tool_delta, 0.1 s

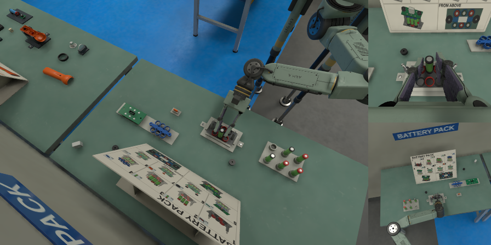R 131 690 308, -43 59 -69, -85 1 53, 28. Base. Camera 757, -2 90 44, 100 3 0

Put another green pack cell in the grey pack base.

R506499496500500500500
